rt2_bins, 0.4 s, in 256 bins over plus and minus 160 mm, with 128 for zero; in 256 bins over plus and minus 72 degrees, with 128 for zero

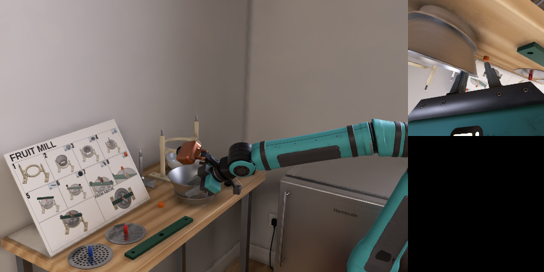R 552 -99 74, 75 -28 -60, -3 89 -45, 38. Camera 319 1207 689, 14 -94 -31, -99 -15 1

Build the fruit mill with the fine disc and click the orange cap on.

0 128 128 128 128 128 128 254
